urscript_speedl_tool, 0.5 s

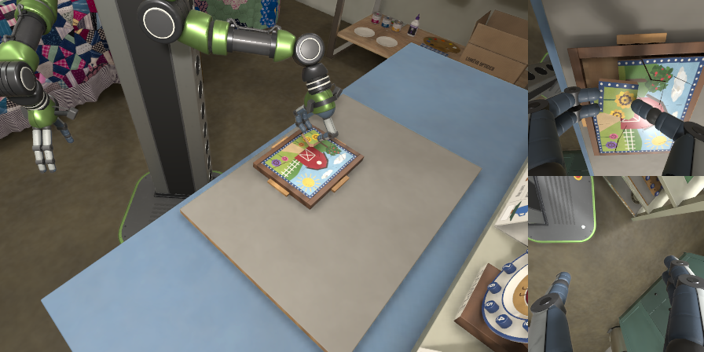R -522 662 632, 3 97 -24, 8 -24 -97, 126, tips 0 -75 146, 12 74 147, -12 74 147. L 168 632 700, -1 100 -1, 62 -1 -78, 38, tips 0 28 129, 12 -27 131, -12 -27 131. Base. Camera 1496, 4 76 65, 100 -5 0

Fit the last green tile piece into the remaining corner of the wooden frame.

speedl(in_tool([0.000, 0.000, 0.000, 0.00, 0.00, 0.00]), a=5) # right
rq_move(0) # right
set_thumb([0.000, 0.000, 0.000]) # right
set_index([0.000, 0.000, 0.000]) # right
set_middle([0.000, 0.000, 0.000]) # right
speedl(in_tool([0.023, -0.027, 0.008, 0.00, -0.01, -0.16]), a=5) # left
rq_move(208) # left
set_thumb([0.000, 0.000, 0.000]) # left
set_index([0.000, 0.000, 0.000]) # left
set_middle([0.000, 0.000, 0.000]) # left
set_base([0.000, 0.000, 0.000])
